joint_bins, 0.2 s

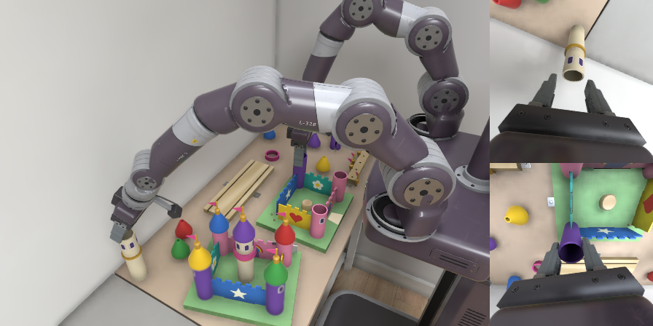R joints -13 26 32 104 0 17 2, 396 -112 133, 1 0 -100, -19 98 0, 42. L joints 24 45 25 63 15 19 -23, 622 418 186, 48 12 -87, -24 97 0, 55. Torso joints 743. Base. Camera 62 745 784, 44 -68 -59, -85 -52 -3

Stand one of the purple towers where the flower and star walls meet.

128 129 128 127 128 127 128 108 128 128 128 128 128 128 128 149 128 128 128 128
